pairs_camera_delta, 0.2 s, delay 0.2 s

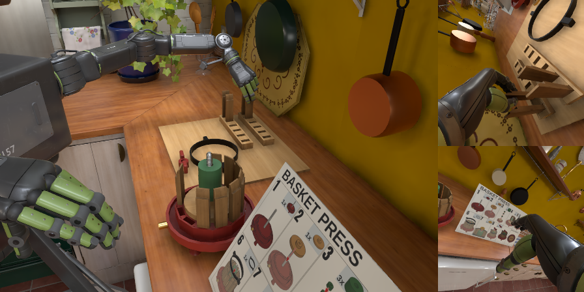R -174 103 376, 33 81 49, 94 -30 -15, 96, tips 15 -12 123, 21 106 124, 4 106 125, -13 107 122, -28 104 102. L 113 -179 1236, 42 73 53, -29 -45 85, 7, tips 15 -35 124, 24 -57 126, 6 -57 125, -10 -40 64, -21 -39 57. Base. Camera 1502, -1 -86 -51

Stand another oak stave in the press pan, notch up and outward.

R: position x=+0 y=+0 z=+0 rotation rx=+0.1 ry=+0.0 rz=+0.0 | L: position x=-1 y=-15 z=-11 grip=-7 thumb thumb_x=+2 thumb_y=-20 thumb_z=-7 index index_x=-3 index_y=+10 index_z=-4 middle middle_x=+0 middle_y=+9 middle_z=-5 ring ring_x=+0 ring_y=+0 ring_z=-4 little little_x=+0 little_y=+0 little_z=-3 | base forward=+0 left=+0 turn_left=+0.0
